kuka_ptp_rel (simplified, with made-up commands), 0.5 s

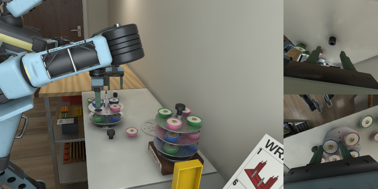R joints 131 20 -106 118 101 -73 110, 370 -41 122, 0 1 -100, 27 96 1, 50. L joints 103 46 -89 68 122 -79 91, 562 267 58, -15 -56 -81, 96 -26 0, 63. Torso joints 441. Camera 139 -879 507, 43 82 -37, 89 -45 5

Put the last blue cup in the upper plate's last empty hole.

R: PTP_REL {A1 -1.41, A2 -0.08, A3 -1.14, A4 -0.06, A5 -1.95, A6 0.90, A7 0.27}
R: GRIP(40.6)
L: PTP_REL {A1 -2.10, A2 -0.75, A3 0.16, A4 -1.27, A5 -0.47, A6 1.25, A7 -1.48}
L: GRIP(42.4)
